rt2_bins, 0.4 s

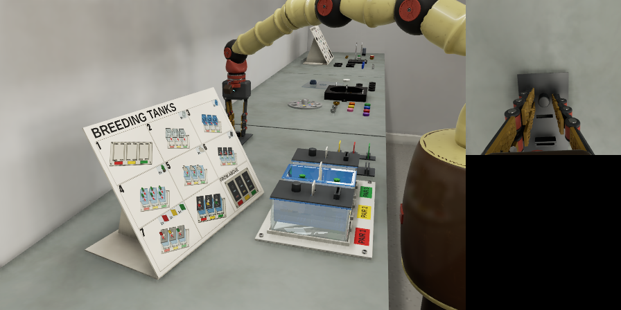R 744 -411 30, -1 0 -100, -100 3 1, 31. Base. Camera 315 1013 479, 28 -90 -34, -95 -30 -1

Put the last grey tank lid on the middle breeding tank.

0 128 128 128 128 128 128 237 128 128 128
